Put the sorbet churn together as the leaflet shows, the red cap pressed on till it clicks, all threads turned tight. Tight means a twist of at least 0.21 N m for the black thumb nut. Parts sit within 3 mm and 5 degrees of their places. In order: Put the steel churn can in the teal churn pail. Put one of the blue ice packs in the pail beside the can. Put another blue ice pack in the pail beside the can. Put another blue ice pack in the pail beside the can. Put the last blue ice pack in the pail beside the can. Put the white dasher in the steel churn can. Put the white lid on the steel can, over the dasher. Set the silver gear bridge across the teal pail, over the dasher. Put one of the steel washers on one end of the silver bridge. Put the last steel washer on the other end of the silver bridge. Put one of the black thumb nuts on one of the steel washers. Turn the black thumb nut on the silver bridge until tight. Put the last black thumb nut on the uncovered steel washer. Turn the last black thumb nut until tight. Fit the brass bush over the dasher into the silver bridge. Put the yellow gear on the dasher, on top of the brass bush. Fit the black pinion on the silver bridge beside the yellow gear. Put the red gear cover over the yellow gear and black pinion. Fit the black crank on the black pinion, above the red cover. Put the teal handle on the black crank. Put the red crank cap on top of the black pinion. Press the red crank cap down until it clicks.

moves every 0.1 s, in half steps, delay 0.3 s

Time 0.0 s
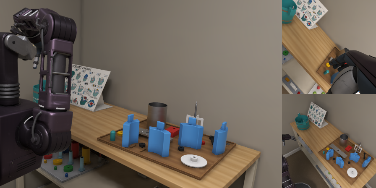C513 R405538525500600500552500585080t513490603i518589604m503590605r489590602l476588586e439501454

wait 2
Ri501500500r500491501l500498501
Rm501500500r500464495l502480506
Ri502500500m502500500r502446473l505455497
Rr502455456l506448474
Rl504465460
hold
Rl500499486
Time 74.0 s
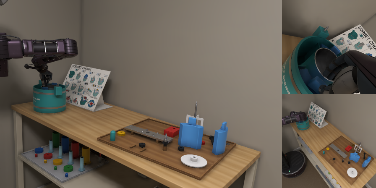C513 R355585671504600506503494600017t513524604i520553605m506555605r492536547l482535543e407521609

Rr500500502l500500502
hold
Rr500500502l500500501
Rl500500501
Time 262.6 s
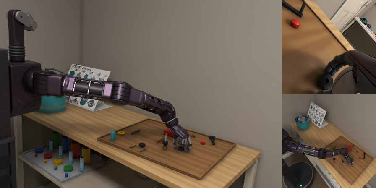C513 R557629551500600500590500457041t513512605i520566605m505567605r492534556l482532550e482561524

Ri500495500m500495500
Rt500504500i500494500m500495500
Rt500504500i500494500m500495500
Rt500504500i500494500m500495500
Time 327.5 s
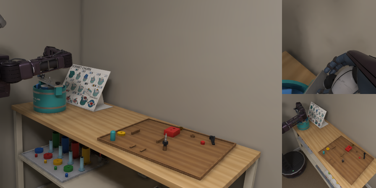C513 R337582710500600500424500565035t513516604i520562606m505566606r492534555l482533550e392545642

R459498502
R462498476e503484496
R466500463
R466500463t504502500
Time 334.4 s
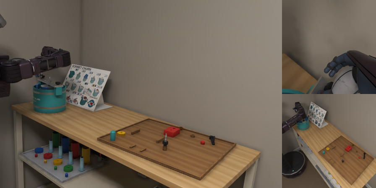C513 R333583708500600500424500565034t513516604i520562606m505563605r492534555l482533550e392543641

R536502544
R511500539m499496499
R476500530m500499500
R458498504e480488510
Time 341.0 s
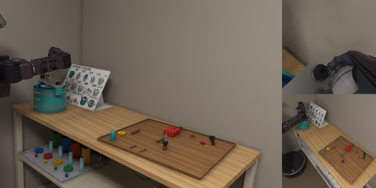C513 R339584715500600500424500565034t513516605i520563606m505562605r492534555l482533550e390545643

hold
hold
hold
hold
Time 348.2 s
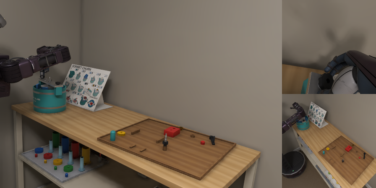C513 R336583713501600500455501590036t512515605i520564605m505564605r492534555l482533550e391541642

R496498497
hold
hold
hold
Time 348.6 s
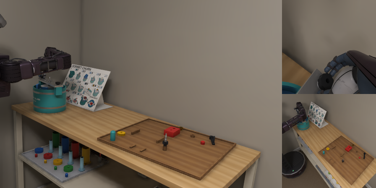C513 R336584713499600500426499568036t512515605i520564605m505564605r492534555l482533550e391546643

R498500500
R498500500
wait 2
Rt500506500i500495500m500496500
R498500498
Ri500495500m500496500
Rt500505500i500495500m500496500
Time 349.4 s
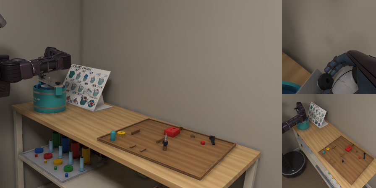C513 R336584713500600501426499568036t512515605i520564605m505564605r492534555l482533550e391546643

Rt501500500i500495500m500496500
Ri500499500m500496501
Rt501505499i499497500m500499500
R498500500t501516496i499493498m500496498r500500498l501500498
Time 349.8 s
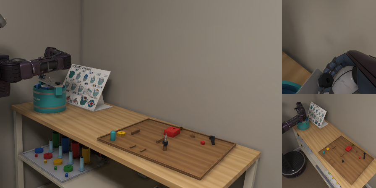C513 R336584712500600501426499568025t512520605i520558606m505559605r492534555l482533550e391546643

Rt502525492i498489497m500492496
Rt502527490i498487495m500489495r500500497
R496498499498514500500i498486496l501500498e501484496
R496498499498538500500m500490496r500500498
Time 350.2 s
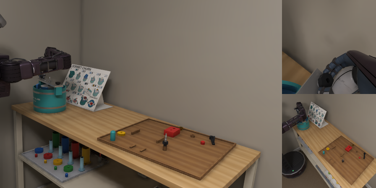C513 R336584713500600500426499568022t513522604i520557606m505557605r492534554l482533549e391547643

R496498499500556498500i498486496r500500498l500500498
R498498502502562498500t504522492i498488496m500492497r500500498l500500498
R498498502500564500500t506518495i498491497m500493498r500500498l500500498
R498498502500566500500t509519494i498491497r500500498l500500498e480454500
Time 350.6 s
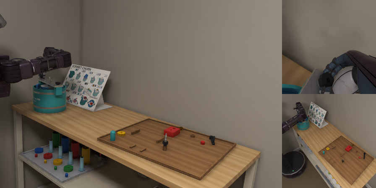C513 R336584712500600500442500581020t509523604i521556605m505556604r492534552l483533547e391542642

R498498502500566500500t510522493i498490497m499491497r500500498
R498498502500566500500t512524491i498489496m499490496r500501498l500501498
R498498500500554500500t515525491i497488496
Rt517525491
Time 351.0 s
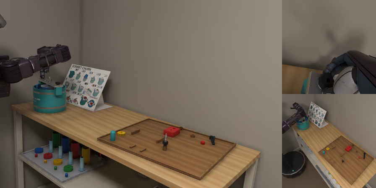C513 R336584713500600500481500598019t505523603i521555605m506556605r492534549l482533545e388534642

Rt519525491i496488496r499501499l500501499
R492498498500502500500i497486496m500495499
hold
R488498500
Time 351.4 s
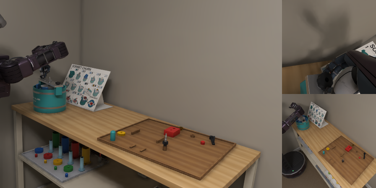C513 R337584713500600500505500600015t506525603i520556605m505551603r492535548l482534543e385531642

Rt513518494i498488496m500498499r500501500
Rt505506499i499496499m500499500
Rt500499500i500501500m500501500r500499500
Rt500497500i500503500m500503500r500499500
Rt501496500i500505500m500505500
Rt506490501i500510500m500512501r500500503l500500502
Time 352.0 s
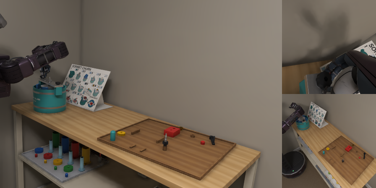C513 R337584713501600500505500600017t506524604i520556606m505552604r491536547l482535543e385531643

Rt509489501i500506500m501514501r500499503l500499503
Rt509492500m501510501r500499506l500498505
Rt504498500m501502501l500499503
hold
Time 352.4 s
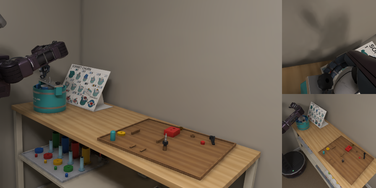C513 R336584713500600500505500600032t507517604i520563606m505560604r491535549l482535544e384531643

R498496500t499502500r500500502l501500501
R498480500r500500502l501500501
R498460498t500501500
R498450498l500500501
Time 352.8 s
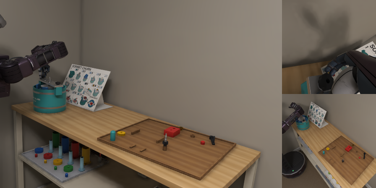C513 R336584713500600500505500600039t513513604i520565606m506565605r492534553l481533547e384531643

R496454497l500500501
R496470499l500500502
hold
hold
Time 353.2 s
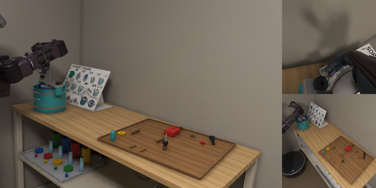C513 R336577713500600500505500600038t513514604i520565606m506565605r492534555l482533549e384528642

hold
B499499501
B498495503
B495489506
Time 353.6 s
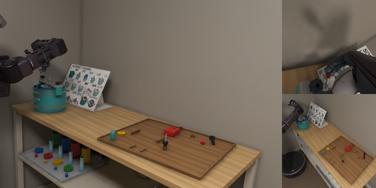C513 R336574713500600500505500600038t513514604i520565606m506565605r492534555l482533550e384527641

B492483510
B489476513
B487471516
B484466519
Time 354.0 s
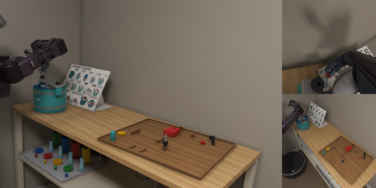C513 R336574710500600500503500600038t513514604i520565606m506565605r492534555l482533550e385527639

B482461523
B480455525
B478451528
B476447530
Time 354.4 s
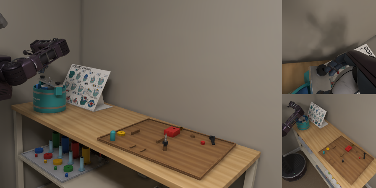C513 R338574698500600500498500600038t513514604i520565606m506565605r492534555l482533550e391527631

B475443532
B474440534
B473437535
B472435536
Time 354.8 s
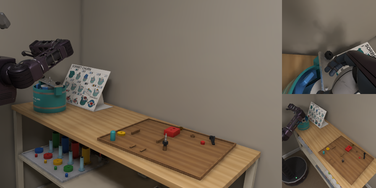C513 R342574681500600500489500599038t513514604i520565606m506565605r492534555l482533550e400527618

B471433537
B470432538
B470432539
B470432539
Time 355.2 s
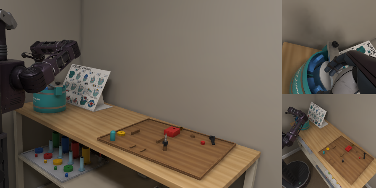C513 R349574660500600500479500598038t513514604i520565606m506565605r492534555l482533550e414527604

B470432539
R500500500 B470432538
B471434537
B473437535
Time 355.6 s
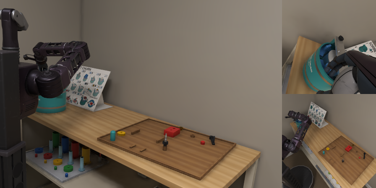C513 R359574639500600500468500595038t513514604i520565606m506565605r492534555l482533550e429527591

B473438535
B474442533
B476446530
B478450528
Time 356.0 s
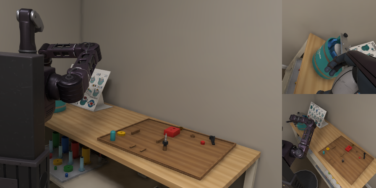C513 R370574621500600500458500591038t513514604i520565606m506565605r492534555l482533550e446527580

B480454526
B481459523
B483464521
B486469518
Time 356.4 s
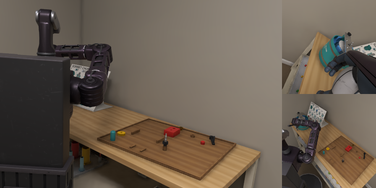C513 R381574607500600500450500587038t513514604i520565606m506565605r492534555l482533550e459527573

B489475514
B491481511
B494487508
B496492504
